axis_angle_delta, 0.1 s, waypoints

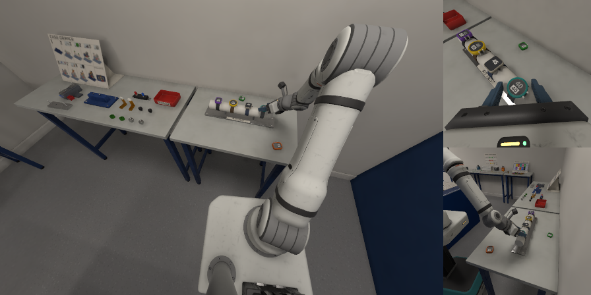R 669 -26 112, 56 48 -68, 65 -76 0, 60. Camera -6 157 679, 55 5 -83, 9 -100 0

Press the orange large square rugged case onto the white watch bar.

position: 0.0 0.0 0.0; rotation: -0.06 -0.79 0.61 0.1
